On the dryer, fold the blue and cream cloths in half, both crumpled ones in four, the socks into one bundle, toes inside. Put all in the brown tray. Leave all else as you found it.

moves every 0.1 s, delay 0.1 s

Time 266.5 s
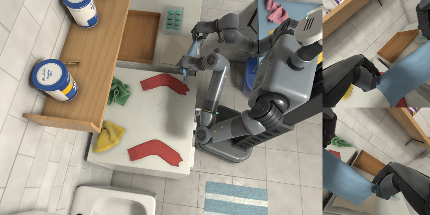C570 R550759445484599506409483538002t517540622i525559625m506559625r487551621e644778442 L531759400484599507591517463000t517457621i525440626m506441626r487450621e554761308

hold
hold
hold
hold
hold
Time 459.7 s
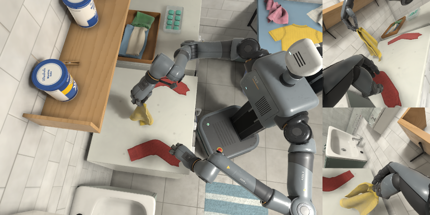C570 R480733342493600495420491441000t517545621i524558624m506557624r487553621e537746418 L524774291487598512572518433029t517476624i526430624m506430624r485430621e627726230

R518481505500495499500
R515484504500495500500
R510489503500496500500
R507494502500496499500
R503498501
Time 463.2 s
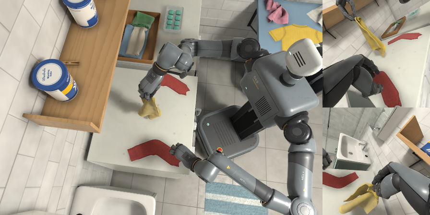C570 R488724344494600494426492433000t517544621i524558624m506557624r487552621e536743419 L524774291487598512572518433029t517476624i526430624m506430624r485430621e627726230

hold
hold
hold
hold
hold
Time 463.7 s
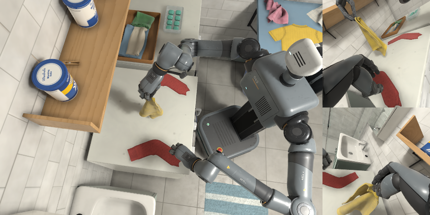C570 R488724344494600494426492433000t517544621i524558624m506557624r487552621e536743419 L524774291487598512572518433029t517476624i526430624m506430624r485430621e627726230

hold
hold
hold
hold
hold
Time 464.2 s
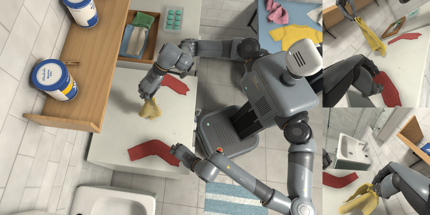C570 R488724344494600494426492433000t517544621i524558624m506557624r487552621e536743419 L524774291487598512572518433029t517476624i526430624m506430624r485430621e627726230

hold
hold
hold
hold
hold
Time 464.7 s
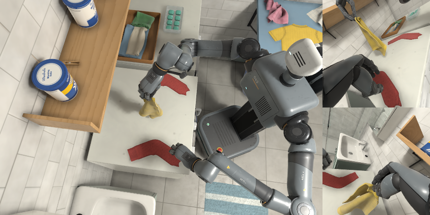C570 R488724344494600494426492433000t517544621i524558624m506557624r487552621e536743419 L524774291487598512572518433029t517476624i526430624m506430624r485430621e627726230

hold
hold
hold
hold
hold
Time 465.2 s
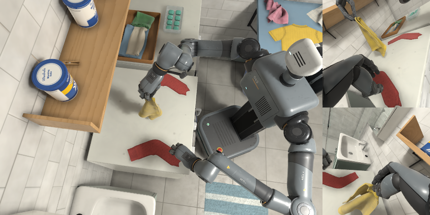C570 R488724344494600494426492433000t517544621i524558624m506557624r487552621e536743419 L524774291487598512572518433029t517476624i526430624m506430624r485430621e627726230

hold
hold
hold
hold
hold
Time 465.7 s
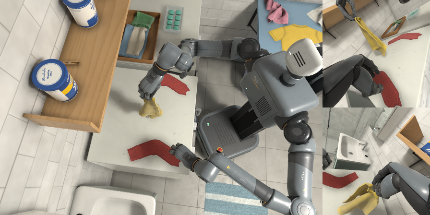C570 R488724344494600494426492433000t517544621i524558624m506557624r487552621e536743419 L524774291487598512572518433029t517476624i526430624m506430624r485430621e627726230

hold
hold
hold
hold
hold
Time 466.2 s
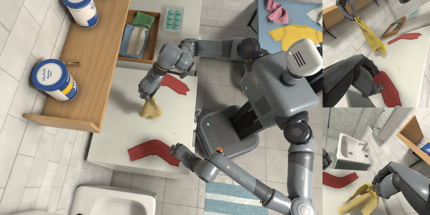C570 R488724344494600494426492433000t517544621i524558624m506557624r487552621e536743419 L524774291487598512572518433029t517476624i526430624m506430624r485430621e627726230

hold
hold
hold
hold
hold
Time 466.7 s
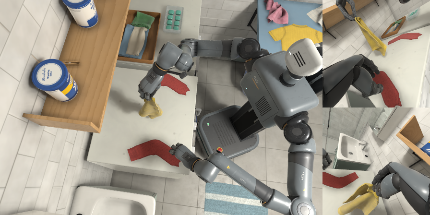C570 R488724344494600494426492433000t517544621i524558624m506557624r487552621e536743419 L524774291487598512572518433029t517476624i526430624m506430624r485430621e627726230

hold
hold
hold
hold
hold
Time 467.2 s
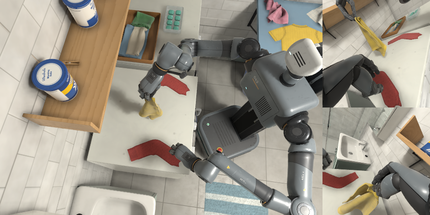C570 R488724344494600494426492433000t517544621i524558624m506557624r487552621e536743419 L524774291487598512572518433029t517476624i526430624m506430624r485430621e627726230

hold
hold
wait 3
R504501508500506500500 L499500504504496499500t500501500r500499500
R508501516500511500500e503497516 L498500508508491499500i500499500m500499500
R509500519500513500500e504491523 L499500510510489499500
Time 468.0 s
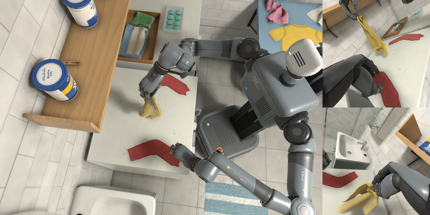C570 R489724346494600495422492438000t517544621i524558624m506557624r487552621e536743420 L523773292487598516575520437030t517476623i526430624m506430624r485430621e627726230

R509500517500513500500e505488525 L499499510510489499500t500501500
R508501516500514500500e505487523 L499499510510490499500
R507503514500513500500e505486520 L498500509510490498500i500499500m500499500r500499500
R507503512500513499500e505485518 L498501509510489498500
R507503510500513499500e505482517 L499501509510489499500t500501500
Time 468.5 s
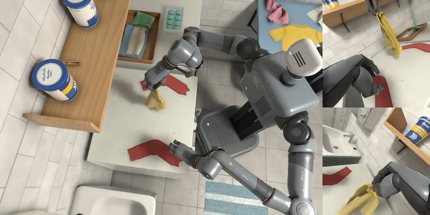C570 R493724355492600496409491459000t517544621i524557624m506557624r487552621e539738433 L522772297486594531587527458032t516477623i526429624m506429624r485429621e629728229

R507502509500514500500e504483513 L499500510511489499500
R506502507501514500500e503482510 L499500510511489499500
R505502504501513500500t504523489e502480507 L499501510510489499500
R504504503500513499500e502483506 L499501509510489498500t500501500i500499500m500499500r500499500
R504506501500511499500e502487504 L498501510510490498500
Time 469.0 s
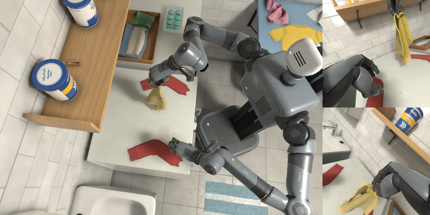C570 R496725359492600499402492483000t517545621i524557624m506557625r487552621e541729440 L521772303480587544594530483033t516478623i526428624m506428625r485428621e631736230

R504508500500510500500i499483493e500491501 L498501510510490498500e500515503
R504511500500509500500t504523488e500495500 L499500510510489499500e502526507
R504513500500509500500e499496500 L499500510510489499500t500501500
R504513499500509500500r500499500e499496499 L499502510510489498500
R504510498500509500500e498494498 L499501510510489499500i500499500m500499500r500499500
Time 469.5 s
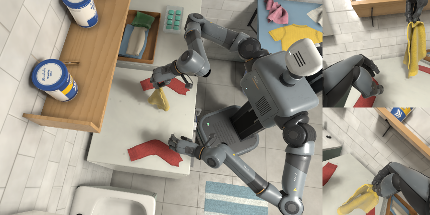C570 R498730359492600500400492502000t517545621i524557624m506557625r487552621e541724441 L520771309473579555596528508035t516479623i526428625m506427625r485427621e632750233

R503508497500507500500e498494497 L499501510510489499500
R502505495500505500500e497495496 L499500510510489498500t501501500
R502504493500504500500e496495492 L499500510510489498500
R501503491500503499500e496492492 L498501510510489499500i500499500r500499500
R500503489500503500500m500490495e495493489 L498501511510489499500t500501500
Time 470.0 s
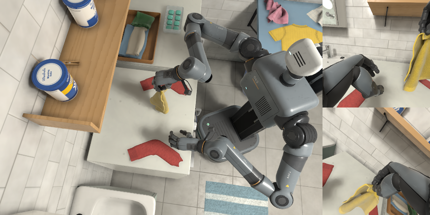C570 R500733356492600501401492513000t516545621i524557624m506558625r487551621e540721438 L519770314463569562592521532037t517480623i526427625m506427625r485426621e632765241

R499503489500504500500e495492489 L499501510510489499500m500499500
R499503489500504500500e495493489 L499501510509489499500
R500502490500504500500e496492491 L499501511509490498500t500501500
R500502493499504500500e497494491 L499501511510490498500
R500501495499503500500e498495493 L499500511510489499500i500499500m500499500r500499500
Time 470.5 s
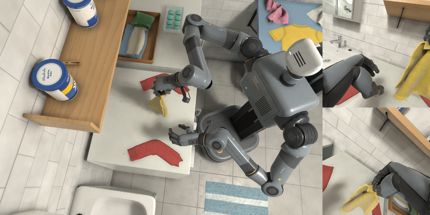C570 R499734351492600502402491520000t516545621i524557624m506558625r487551621e538717433 L518769320451558565584511553039t517481623i526426625m506426625r485426621e631779252

R500501498500502500500e499496496 L499501511510489499500
Re500496498 L499501511509490499500
L499501507505494499500
hold
hold
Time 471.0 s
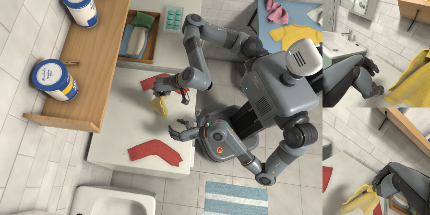C570 R499734350492600502403492522000t516545621i524557624m506558625r487551621e537716431 L517769324442550564574500567040t517481623i526425625m506425625r485425621e630788264

R500501499 L501501499500500500500
hold
hold
hold
hold
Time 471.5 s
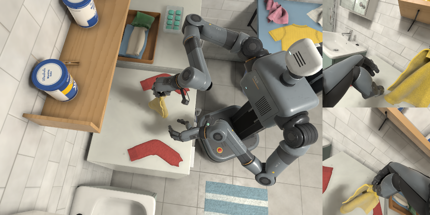C570 R499734350492600502403492522000t516545621i524557624m506558625r487551621e537716431 L517769324442550564574500567040t517481623i526425625m506425625r485425621e630788264

hold
hold
hold
hold
hold
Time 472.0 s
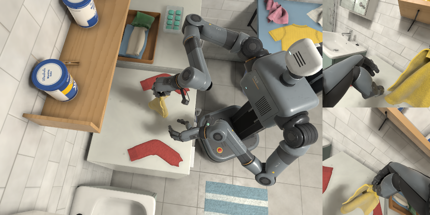C570 R499734350492600502403492522000t516545621i524557624m506558625r487551621e537716431 L517769324442550564574500567040t517481623i526425625m506425625r485425621e630788264

hold
hold
hold
hold
hold
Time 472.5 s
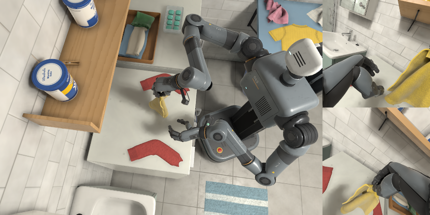C570 R499734350492600502403492522000t516545621i524557624m506558625r487551621e537716431 L517769324442550564574500567040t517481623i526425625m506425625r485425621e630788264

hold
hold
hold
hold
hold
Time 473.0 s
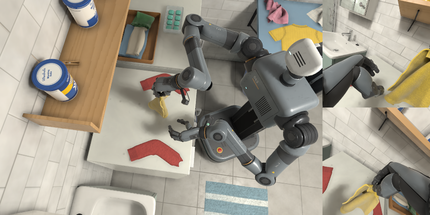C570 R499734350492600502403492522000t516545621i524557624m506558625r487551621e537716431 L517769324442550564574500567040t517481623i526425625m506425625r485425621e630788264

hold
hold
hold
hold
hold
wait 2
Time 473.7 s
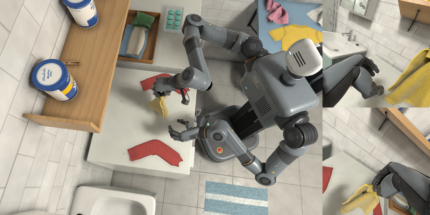C570 R499734350492600502403492522000t516545621i524557624m506558625r487551621e537716431 L517769324442550564574500567040t517481623i526425625m506425625r485425621e630788264

hold
L496494507500498500500i500501500m500501500r500501500
L492487514500496500500t500499500i500502500m500502500
L490485517500495500500t500496500m500501500e474500514
L490487516500495500500t500498500m500502500r500502500e475498513
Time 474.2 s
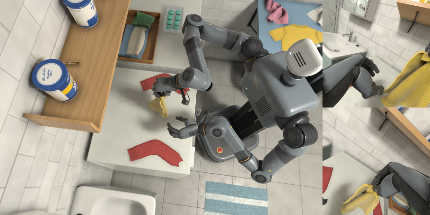C570 R499734350492600502403491522000t516545621i524557624m506558625r487551621e537716431 L515765328440550562572500570038t517481623i526426625m506426625r485425621e625788267

L490489514500496500500t500495500i500502500
L490492512500496500500t499500500
L490495511500495500500t500497500i500502500m500501500
L489497509500495500500t500502500i500500501
L488500508t500501500i500499500
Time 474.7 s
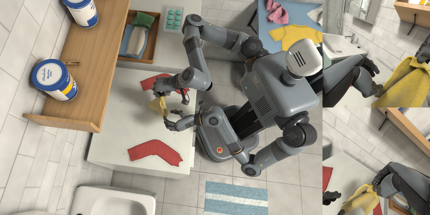C570 R499734350492600502403491522000t516545621i524557624m506558625r487551621e537716431 L509760334434550556565500576032t517477623i526429625m506428625r485427621e614787275

L487502507
L487503506
L487504505
L488505505
L490506504e494497501
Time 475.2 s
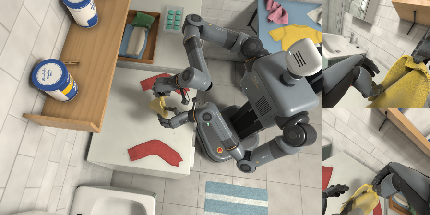C570 R499734350492600502403491522000t516545621i524557624m506558625r487551621e537716431 L502761338434550555564500577034t517478623i526428625m506428625r485427621e608786279

L493507504i500501500e496498500
L494508504e497499501
L495509504
L496510503
L497511503
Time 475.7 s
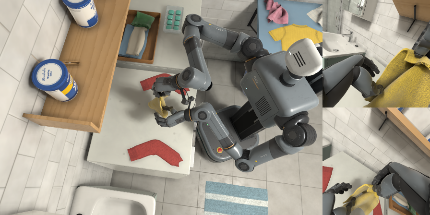C570 R499734350492600502403491522000t516545621i524557624m506558625r487551621e537716431 L498765340434550555564500577033t517478623i526428625m506428625r485427621e606785280

L498511503
L499507502
hold
hold
hold
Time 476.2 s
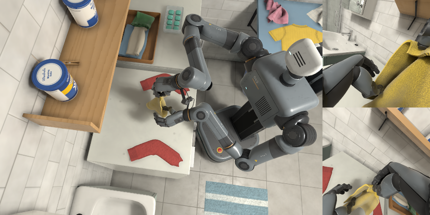C570 R499734350492600502403492522000t516545621i524557624m506558625r487551621e537716431 L497768341434550555564500577033t517478623i526428625m506428625r485427621e607786281

hold
hold
hold
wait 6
L500507500
L500513500
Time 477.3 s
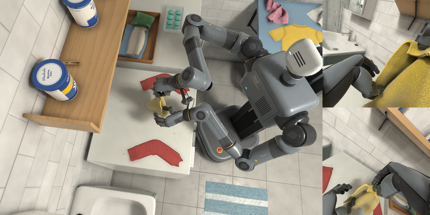C570 R499734350492600502403492522000t516545621i524557624m506558625r487551621e537716431 L497768341434550555564500577033t517478623i526428625m506428625r485427621e607786281

L500516500
L499515501
L499515501
L499515501e503501497
L500515500
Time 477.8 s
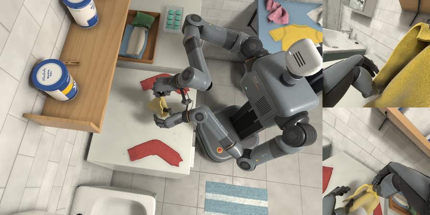C570 R499734350492600502403492522000t516545621i524557624m506558625r487551621e537716431 L497776341434550555564500577033t517478623i526428625m506428625r485427621e609787282

L500514500
L500509500
hold
hold
hold
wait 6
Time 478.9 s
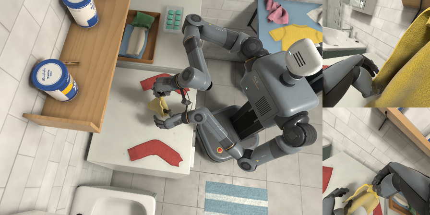C570 R499734350492600502403492522000t516545621i524557624m506558625r487551621e537716431 L496780341434550555564500577033t517478623i526428625m506428625r485427621e611788281

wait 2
L501502501t500498500i500502500m500503500r500503500
L502502502t501494499i500503499m500502499r501506500
L502502502t500498500i500502500m500502500r500503500
L502502502t500496500i500504500m500505500r501506500
L502502502m500504501
L502502502t500497500i500504500m500505500r501506500
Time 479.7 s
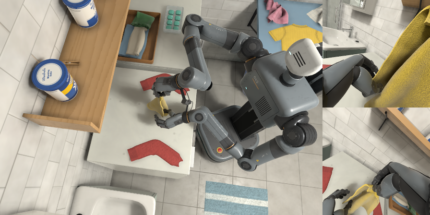C570 R499734350492600502403492522000t516545621i524557624m506558625r487551621e537716431 L497781342433550555564500577025t517474623i525432624m506432625r486433621e611788282

L502502502t500497500i500504500m500505500r500504500
Lt500497500i500504500m500506500r501506500
L501502501t500497500i500504500m500505500
Lt500496500i500504500m500505500r501506499
Lt500496500i500504500m500505500r501506499
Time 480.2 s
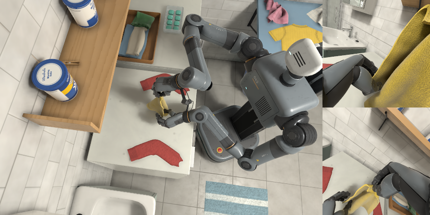C570 R499734350492600502403492522000t516545621i524557624m506558625r487551621e537716431 L498781343433550555564500577014t517470623i525438624m506440625r486441621e611789282

L501501500t500496500i500504500m500505500r501506500
Lt500496500i500504500m500506500r500505500
Lt500496500i500504500m500506500r500505500
Lt500496500i500505500m500506500r500505500
Lt500496500i500505500m500505499
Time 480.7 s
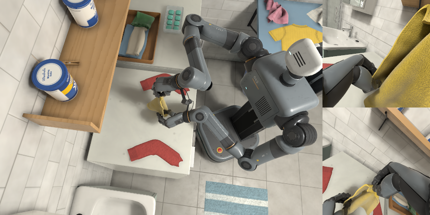C570 R499734350492600502403492522000t516545621i524557624m506558625r487551621e537716431 L498781343433550555564500577001t517464623i524444625m506448625r487450621e612789282

Lt500495500i500505500m500504499
Lt500494500i499505500
Lt500495499
Lt501482494i499511496m500507497
Lt503470488i499517493m500510495
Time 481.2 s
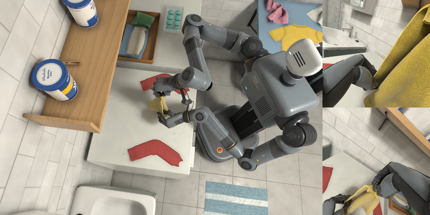C570 R499734350492600502403492522000t516545621i524557624m506558625r487551621e537716431 L498781343433550555564500577000t517464625i524448625m506450626r487453621e612789282

Lt504464483i498520491m500512493
hold
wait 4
R501501501500498500500 L501500497499502500500
R503501502500496500500e504493507 L501498494496504499500
R504500503500495500500e506490511 L501497492495505499500
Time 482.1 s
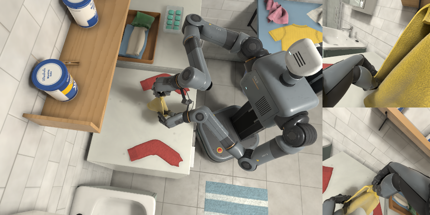C570 R499734350492600502403492521000t516545621i524557624m506558625r487551621e537716432 L498781343434551556565501576000t516463624i524450625m506450626r487453621e612789281

R505500504500494500500e507491512 L502496490494506499500
R505501504500493500500e507495512 L503495490493507499500
R505501504500493500500 L502494489492507498500
R505501505500492500500 L502493488492507498500
R506501505500491500500 L502492487491508498500
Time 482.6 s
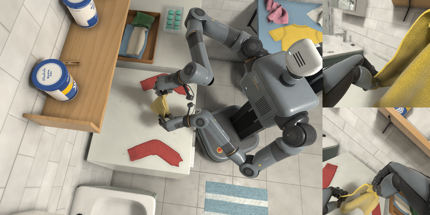C570 R502734352492600501401492510000t516545621i524557624m506558625r487551621e541712438 L500779338442559556573508568000t516462624i524450625m506450626r487453621e611785273

R507501505500491500500 L503491487490509498500
R507501505500491500500 L503489487490510498500
R507501506500490500500 L503488487490510498500
R507501506500489500500 L504487487490510497500e494476476
R507501506500489500500e512502516 L504486488489510497500e494474477
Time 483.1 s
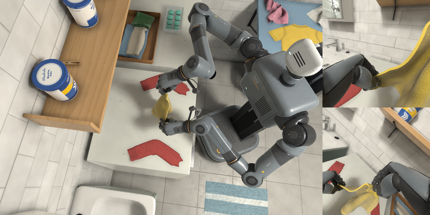C570 R505734355492600500401492492000t517545621i524557624m506557625r487551621e546712446 L501774331454571553584516552000t516462624i524450625m506450626r487453621e609777261

R507502506500489500500 L504486489489510498500e494474479
R508503507500489500500 L504485489489511498500e494474482
R508503507500489500500 L504484490488511497500
R508503506500489500500 L504483491488511497500
R508503506500489500500 L505483492488511497500
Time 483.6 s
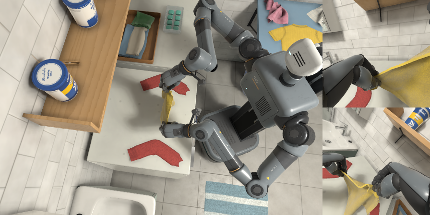C570 R509735358492600498404492472000t517545621i524557624m506557625r487551621e554711455 L504766324467583545593521530000t516462624i524450625m506450626r487453621e606763251

R507503507500489500500 L505483493489511497500
R507504506500489500500 L505483494489511498500
R507504506500489500500 L505483496489510498500
R507505506500490500500 L504483497489510498500
R507505506500490500500e517496510 L504484498490510498500
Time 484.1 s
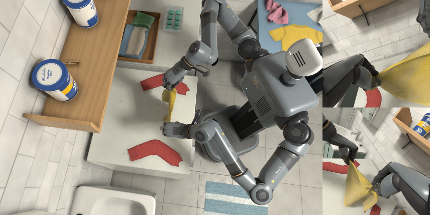C570 R513737361493600497412492453000t517545621i524557624m506557625r487551621e564707462 L507757320479593531598520506000t516462624i524450625m506450625r487453621e602750245

R506506506500490500500e513504509 L505485498490509497500
R506506506500491500500e511508509 L505486499490509497500
R506506505500491500500e510506507 L504486500491509498500
R506506505500492500500e511502506 L504488501492508498500
R505506504500492500500e512497505 L505489501492507498500
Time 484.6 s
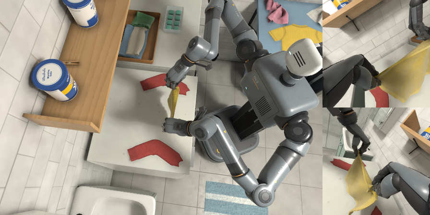C570 R516739365493600495422492438000t517545621i524557624m506557625r487551621e571708467 L510749319487598517598516485000t516462624i524450625m506450625r487453621e599739244

R505506503500493500500 L504490502493507499500
R504505503500494500500e506503504 L504491502493506499500
R504505503500495499500e503507504 L503493502494505499500
R503505503500495499500e501510503 L502495502496504499500
Re500507502 L501497501498503499500
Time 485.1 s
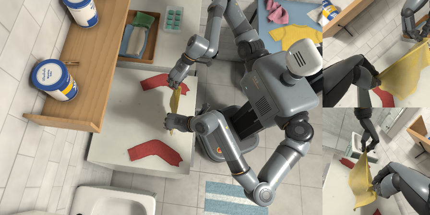C570 R519742366494600494430492429000t517545621i524557624m506557625r487551621e576709469 L512743320491599505595510472000t516462624i524450625m506450625r487453621e595732245

R500502501 L501499500
hold
hold
hold
hold
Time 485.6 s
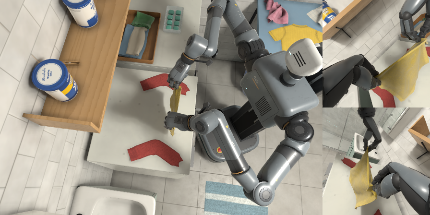C570 R519742367495600494432492427000t517545621i524557624m506557625r487551621e575711469 L513742320492600503595509469000t516462624i524450625m506450625r487453621e595731246

hold
hold
hold
hold
hold
